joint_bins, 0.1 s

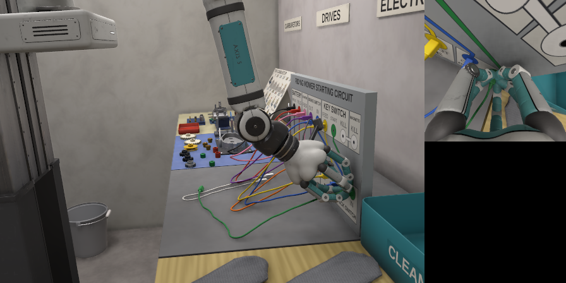R joints 24 79 89 -25 -41 115, 692 -206 97, 78 -5 -62, -26 -93 -25, 8, tips 0 -12 142, 8 -3 141, 5 8 141, -5 14 144, -12 -8 144. Torso joints 946. Base. Camera 375 -941 416, 5 97 -25, 100 -6 -6

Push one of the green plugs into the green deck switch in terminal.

128 128 129 128 128 128 62 128 128 128 128 128 128 128 128 128 127 129 128 126 128 128 128 128 128 128
